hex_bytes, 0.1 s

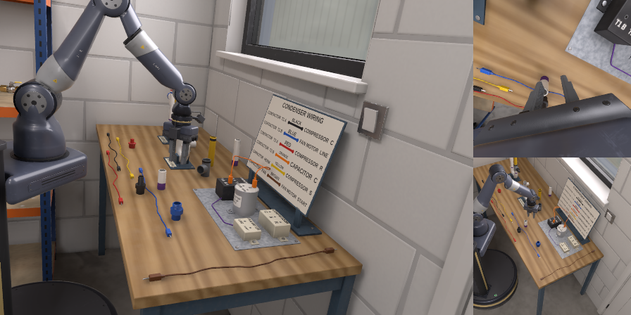R -149 409 1218, -1 100 -4, 90 -1 -43, 36. Base. Camera 517, 4 30 95, 99 -12 0

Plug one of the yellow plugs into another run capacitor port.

80975181F7D973372BACC800800800
